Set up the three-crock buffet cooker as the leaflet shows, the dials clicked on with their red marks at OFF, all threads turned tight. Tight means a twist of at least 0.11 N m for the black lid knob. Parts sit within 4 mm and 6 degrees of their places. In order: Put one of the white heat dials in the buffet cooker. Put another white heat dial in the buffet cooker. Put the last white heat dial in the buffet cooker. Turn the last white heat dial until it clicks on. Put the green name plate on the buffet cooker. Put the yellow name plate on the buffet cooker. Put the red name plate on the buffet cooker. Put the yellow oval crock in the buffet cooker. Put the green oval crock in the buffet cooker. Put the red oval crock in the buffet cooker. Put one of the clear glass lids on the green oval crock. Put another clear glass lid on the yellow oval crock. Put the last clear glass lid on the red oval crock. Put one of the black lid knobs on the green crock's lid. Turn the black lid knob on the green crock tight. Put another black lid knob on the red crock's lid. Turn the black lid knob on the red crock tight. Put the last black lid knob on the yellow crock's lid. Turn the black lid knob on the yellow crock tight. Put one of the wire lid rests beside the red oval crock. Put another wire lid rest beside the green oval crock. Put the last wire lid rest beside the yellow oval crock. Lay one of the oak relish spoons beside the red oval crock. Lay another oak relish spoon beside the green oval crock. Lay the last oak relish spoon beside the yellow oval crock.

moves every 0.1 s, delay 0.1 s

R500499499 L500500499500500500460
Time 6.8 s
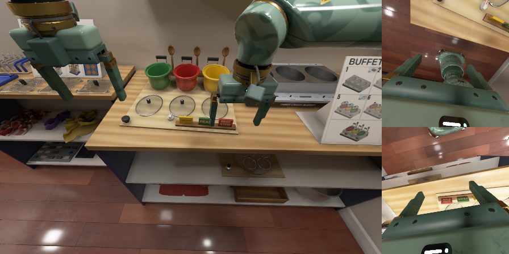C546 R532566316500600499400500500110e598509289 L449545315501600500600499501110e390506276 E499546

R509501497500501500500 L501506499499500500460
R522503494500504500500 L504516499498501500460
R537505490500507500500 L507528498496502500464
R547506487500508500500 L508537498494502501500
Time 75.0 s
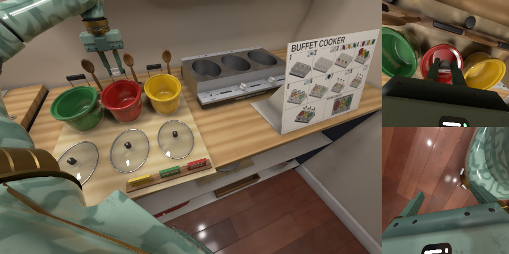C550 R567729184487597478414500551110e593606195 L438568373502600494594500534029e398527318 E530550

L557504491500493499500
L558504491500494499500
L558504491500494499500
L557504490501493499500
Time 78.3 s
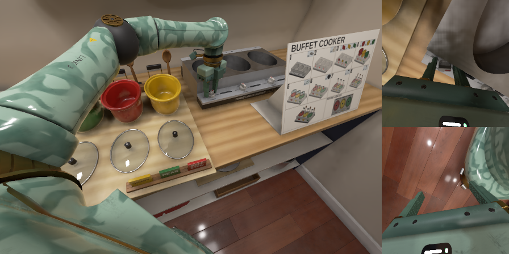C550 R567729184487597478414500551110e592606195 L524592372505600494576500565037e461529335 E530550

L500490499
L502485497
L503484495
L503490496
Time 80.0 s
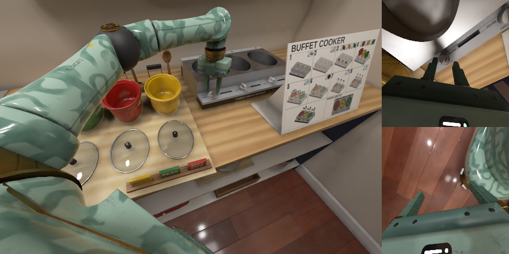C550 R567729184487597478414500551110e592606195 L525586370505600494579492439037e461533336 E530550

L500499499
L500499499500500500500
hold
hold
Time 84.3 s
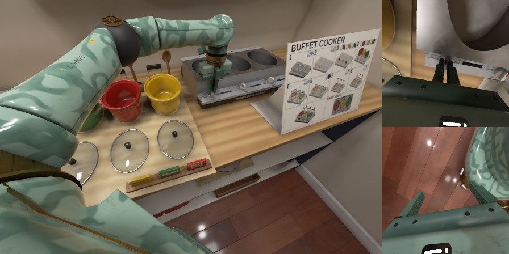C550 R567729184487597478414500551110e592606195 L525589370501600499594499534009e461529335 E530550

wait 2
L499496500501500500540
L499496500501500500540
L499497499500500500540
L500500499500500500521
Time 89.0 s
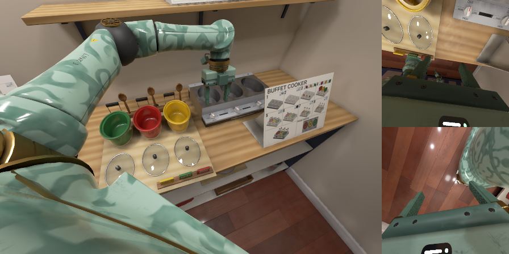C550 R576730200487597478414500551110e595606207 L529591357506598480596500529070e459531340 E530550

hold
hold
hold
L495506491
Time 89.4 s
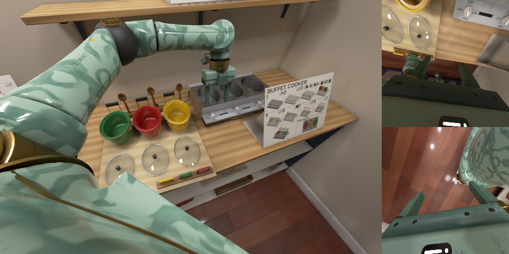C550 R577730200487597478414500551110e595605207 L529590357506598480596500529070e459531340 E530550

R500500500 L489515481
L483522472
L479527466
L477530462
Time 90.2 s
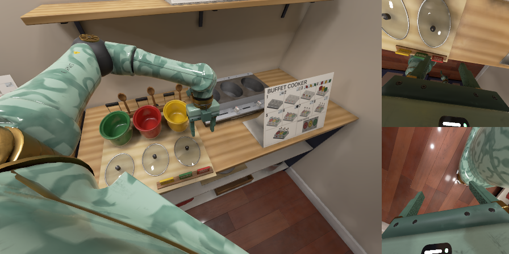C550 R577730199487597478414500551110e595605207 L512614329506598481596500529070e439540340 E530550

L477531460
L477532461
L477531462
L480527466
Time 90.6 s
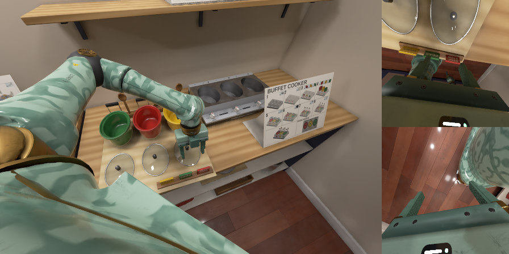C550 R577730200487597478414500551110e595605207 L502628312506598480596500529070e433548338 E530550

L484521472
L488515480
L493509488
L496504494
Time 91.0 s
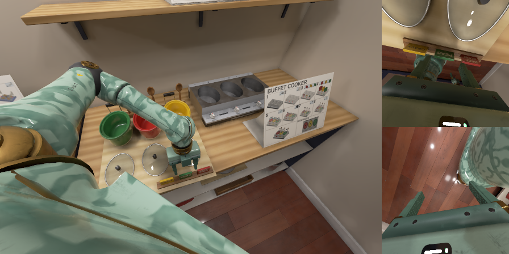C550 R577730200487597478414500551110e595605207 L497635304506598480596500529070e430553337 E530550

hold
hold
hold
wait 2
L501511500
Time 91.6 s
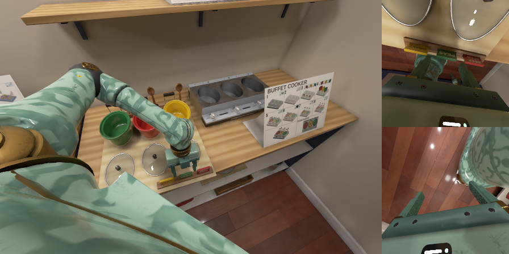C550 R577730200487597478414500551110e595605207 L496635303506598480596500529070e430554337 E530550

L502522500499499500500
L501522499
L500516500
L500509500
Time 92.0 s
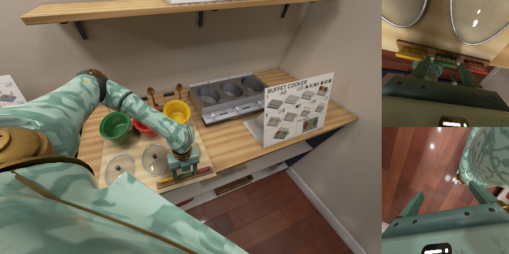C550 R577730199487597478414500551110e595605207 L497644303506598479596501529070e432559336 E530550

hold
hold
hold
hold
L500500500500500500460
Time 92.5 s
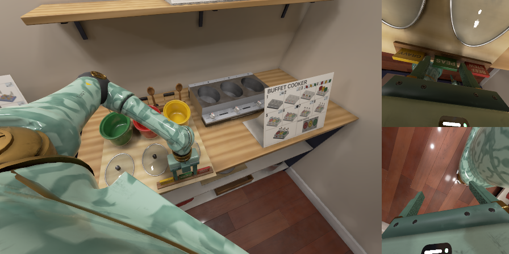C550 R577730200487597478414500551110e595605207 L497644303506598479596500530070e432559336 E530550

L500500500500500500460
L499500499500500500460
L500500499500500500490
L500500500500500500490
L500500500500500500490
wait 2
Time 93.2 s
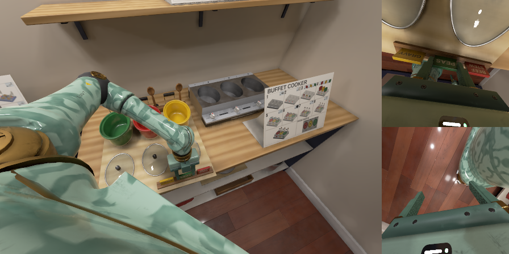C550 R577730200487597478414500551110e595605207 L497644303506598479596500530055e432559336 E530550

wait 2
L500491500
L499483502
L497483510
L494487520
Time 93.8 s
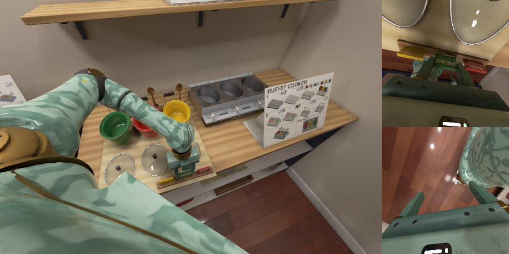C550 R577730200487597478414500551110e595605207 L496639305506598479596500530055e430556336 E530550

L490486530500499500500
L487484537
L486482542500499500500
L486482543500499500500
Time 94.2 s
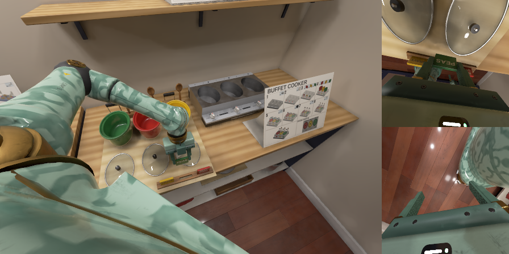C550 R577730200487597478414500551110e595605207 L492633320507598479595500531055e422550335 E530550

L486481544500498501500
L486481544
L486481545
L486482544500499500500
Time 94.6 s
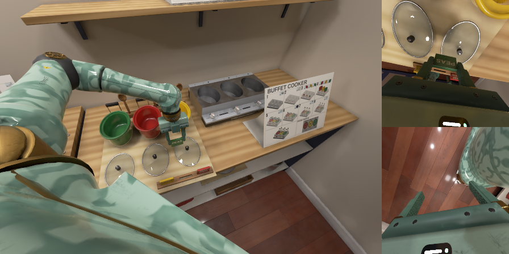C550 R577730200487597478414500551110e595605207 L486625339507598479595500532055e417545333 E530550

L486482543
L485481543501498501500
L486482542
L488483540
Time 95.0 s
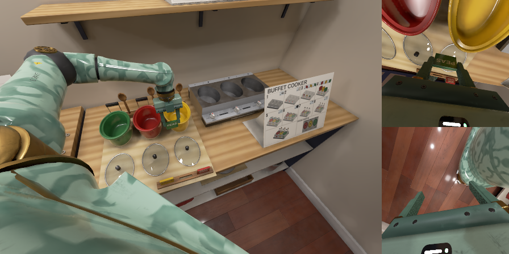C550 R577730200487597478414500551110e595605207 L480617358507598480594500534055e417542333 E530550

L489485534500499500500
L492489524
L496494513
hold
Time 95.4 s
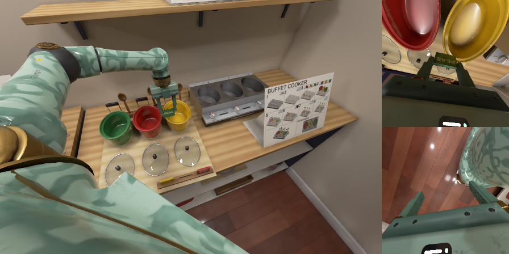C550 R577730199487597478414500551110e595605207 L476612369508598479594500535055e419541334 E530550

hold
hold
hold
B502499499
B506496498
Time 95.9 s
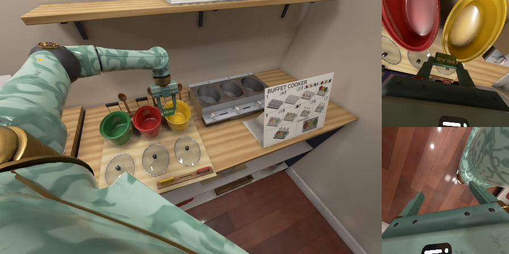C550 R577730200487597478414500551110e596605207 L477612369508598480594500535055e420541335 E530550

B510492497
B515489495
L501499500 B519486494
B522483493
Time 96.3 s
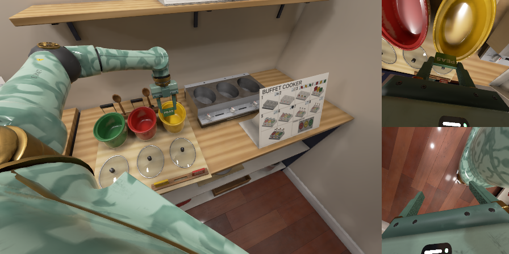C550 R577730200487597478414500551110e595605207 L476612369508598480594500535055e419541334 E530550

B525481492
B528479491
B530477491
B530476491
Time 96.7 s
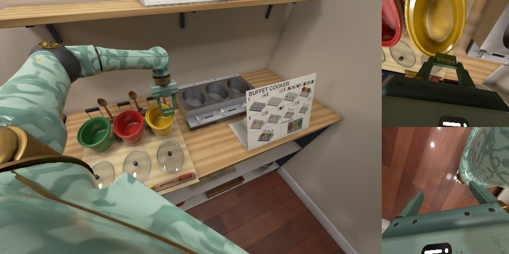C550 R577730199487597478414500551110e595605207 L476612369507598480594500535055e419541334 E530550

B531476490
B531476490
B531476490
B529478491
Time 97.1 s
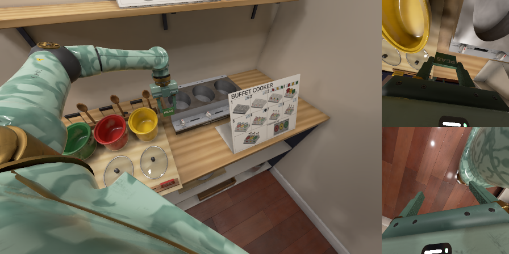C550 R577730199487597478414500551110e595605207 L476612369507598480594500535055e419541334 E530550

B528479491
B525481492
B522484493
B518486494
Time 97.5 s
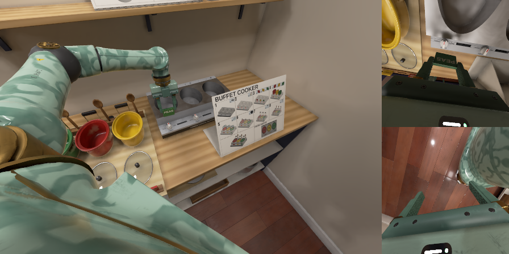C550 R576730199487597478414500551110e595605207 L476612369507598480594500535055e419541334 E530550

B514489495
B510493497
B506496498
B503498499
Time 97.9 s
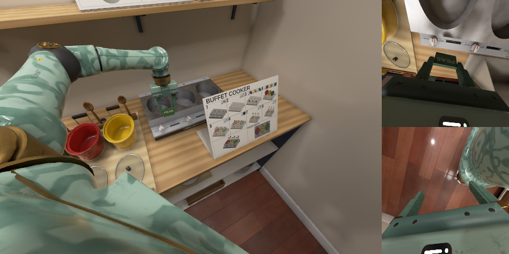C550 R577730199487597478414500551110e595605207 L476612369507598480594500535055e419541334 E530550

B503498499
B507496498
B512493497
B516490496
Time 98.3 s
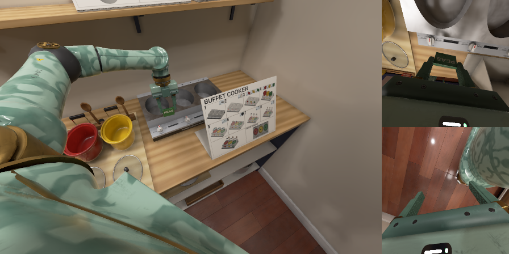C550 R577730200487597478414500551110e596605207 L477612369508598480594500535055e420541335 E530550

B519488495
B522487493
B525485492
B528483492
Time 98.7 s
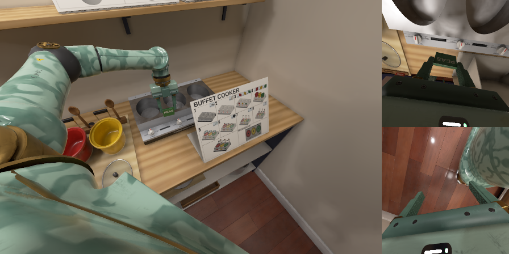C550 R577730200487597478414500551110e596605207 L477612369508598480594500535055e420541335 E530550

B530482492
B531481491
B531481491
B531481491
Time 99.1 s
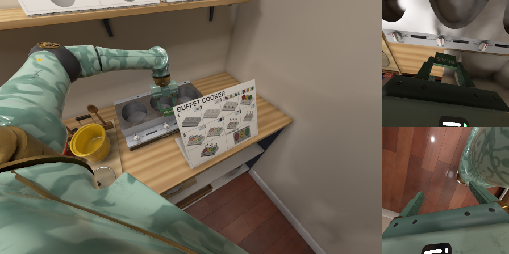C550 R577730199487597478414500551110e595605207 L476612369507598480594500535055e419541334 E530550

B532480491
B531481491
B529483492
B527484492
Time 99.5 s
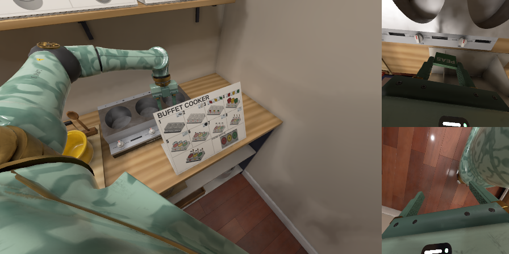C550 R576730199487597478414500551110e595605207 L476612369507598480594500535055e419541334 E530550

B523485493
B521487494
B517489495
B514492496
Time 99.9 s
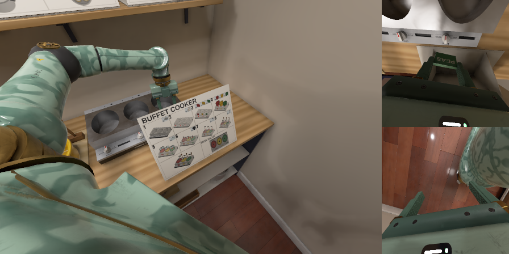C550 R576730199487597478414500551110e595605207 L476612369507598480594500535055e419541334 E530550

B510494497
B505497498
hold
hold
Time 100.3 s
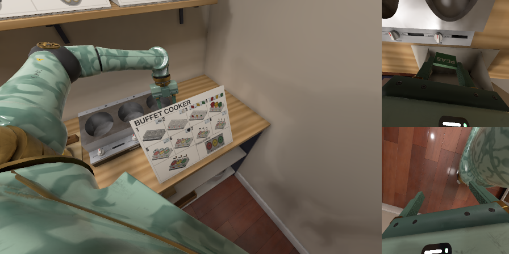C550 R577730200487597478414500551110e595605207 L476612369507598480594500535055e419541334 E530550

hold
hold
hold
hold
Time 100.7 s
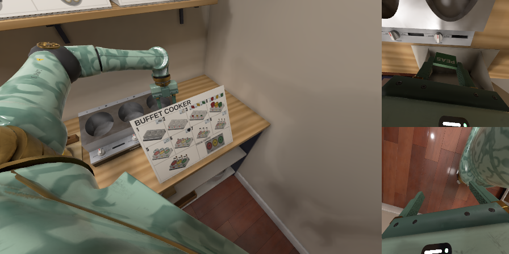C550 R577730199487597478414500551110e595605207 L476612369507598480594500535055e419541334 E530550

L502507504500498500500
L506515509500495500500
L509522515501492500500
L510526518501491500500
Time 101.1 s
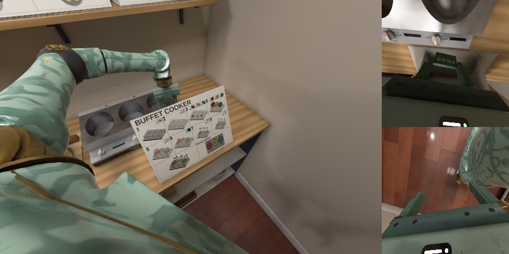C550 R577730199487597478414500551110e595605207 L479618373509598480591500541055e424544336 E530550

L509525516501492500500
L508522514502493500500
L506515510502494500500
L504509506501496500500
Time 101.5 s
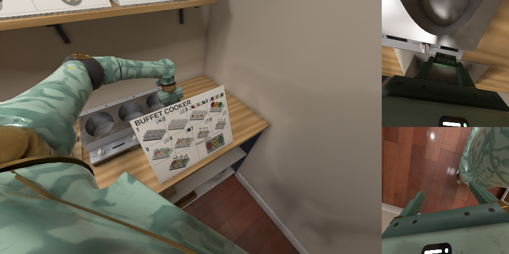C550 R577730199487597478414500551110e595605207 L482627379511598482586500551055e431549338 E530550

L502504503
hold
hold
hold
hold
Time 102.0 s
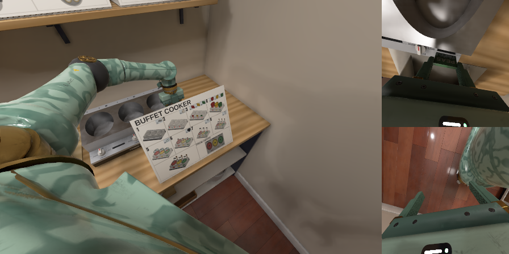C550 R577730199487597478414500551110e595605207 L483629380511598482585500552055e433550338 E530550

hold
hold
L501499500
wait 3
L499508501495500498500
L499516501490499496500
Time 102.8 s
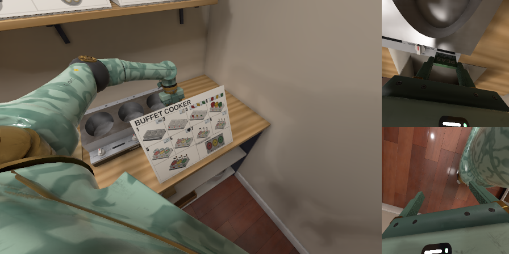C550 R577730200487597478414500551110e595605207 L483629380511598482585500552055e434551338 E530550

L499516501491499496500
L500510501494500498500
L500506500
hold
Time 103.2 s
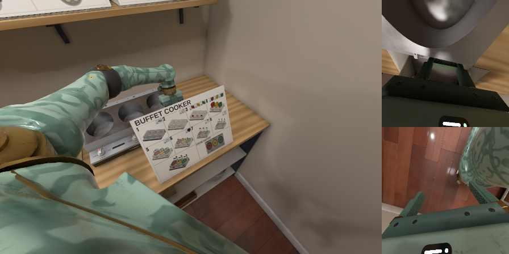C550 R577730199487597478414500551110e595605207 L483635381516594470585503552055e442557338 E530550

L500501501
L500500502
L500500502
L500500503
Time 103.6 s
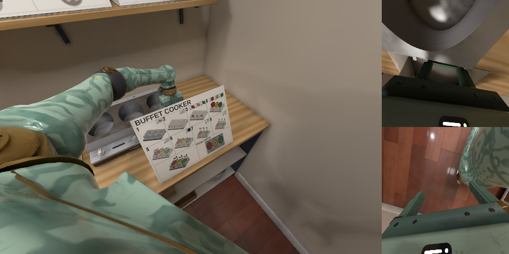C550 R577730200487597478414500551110e595605207 L483635381516594470585503552055e443558338 E530550

L500500502505500501500
L500501500510500503500
L500502499510500503500
L500502499507500501500
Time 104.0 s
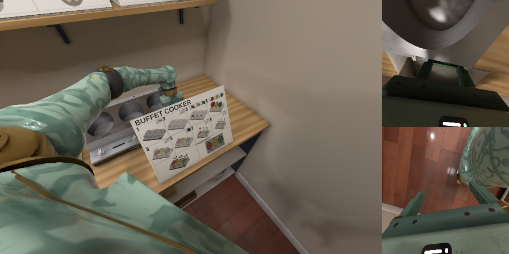C550 R577730200487597478414500551110e595605208 L483636381513597477585501552055e438555338 E530550

L500501500504500500500
hold
hold
L500503501
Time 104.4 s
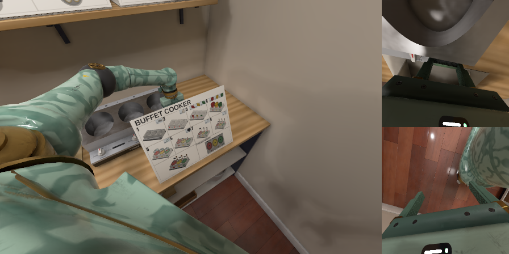C550 R577730200487597478414500551110e595605207 L483636381512597482585499552055e436555338 E530550

L500507501
hold
hold
hold
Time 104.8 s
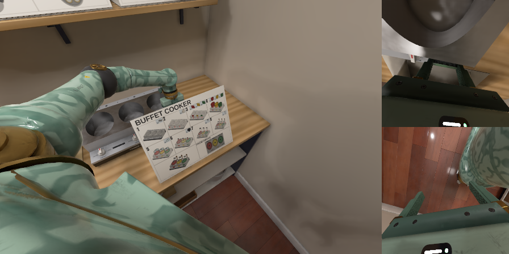C550 R577730200487597478414500551110e595606208 L483637381512598482585499552055e436555338 E530550

L499505500500500500515
hold
hold
L501500501501500500500
